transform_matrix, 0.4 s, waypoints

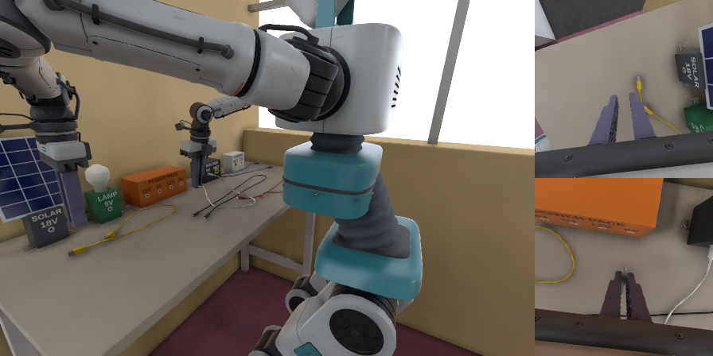R 541 -38 53, 17 0 -98, -1 -100 0, 9. L 490 364 104, 0 0 -100, 99 -16 0, 21. Base. Camera -94 585 352, 46 -84 -30, -87 -48 2
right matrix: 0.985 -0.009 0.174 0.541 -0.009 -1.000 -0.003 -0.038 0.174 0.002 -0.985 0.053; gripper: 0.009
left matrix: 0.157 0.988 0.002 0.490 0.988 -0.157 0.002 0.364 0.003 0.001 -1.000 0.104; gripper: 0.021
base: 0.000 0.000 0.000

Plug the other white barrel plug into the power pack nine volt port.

right matrix: 0.984 -0.009 0.178 0.554 -0.008 -1.000 -0.006 -0.037 0.178 0.005 -0.984 0.051; gripper: 0.000
left matrix: 0.157 0.988 0.002 0.491 0.988 -0.157 0.002 0.365 0.002 0.001 -1.000 0.104
